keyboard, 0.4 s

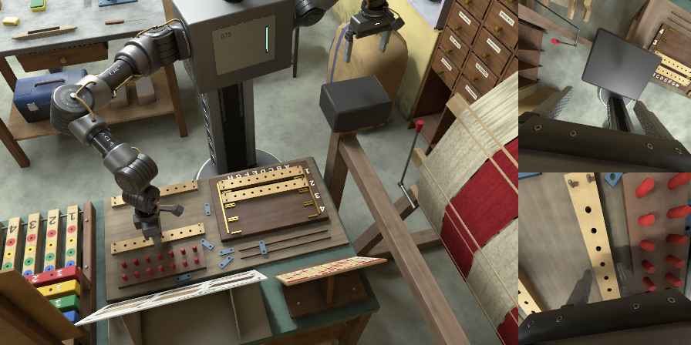R -325 1090 641, 0 100 0, 25 0 -97, 46. L 294 734 1038, 0 100 0, -92 0 -40, 110. Base. Camera 1129, -1 78 63, 100 2 0

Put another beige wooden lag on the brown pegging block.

R> a1 f8
